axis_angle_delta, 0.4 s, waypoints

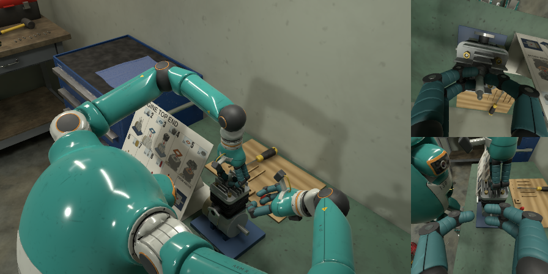R 319 -217 288, -7 83 -56, 100 7 -1, 16, tips 0 -17 129, 12 16 130, -12 16 131. L 362 -80 230, 2 0 -100, -14 99 -1, 7, tips 0 15 129, 12 -10 131, -12 -7 131. Base. Camera -235 -659 1017, 52 61 -60, 76 -65 0

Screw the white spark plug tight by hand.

right position: 0.0 0.0 0.0; gripper: 1.6; thumb: 0.0 -0.1 0.0; index: 0.0 0.0 0.0; middle: 0.0 0.0 0.0
left position: 0.0 0.2 -0.2; rotation: 0.57 0.25 0.78 0.8; gripper: 1.0; thumb: 0.0 0.2 0.0; index: 0.0 -0.2 0.0; middle: 0.0 -0.2 0.0
base: 0.1 0.0 0.0
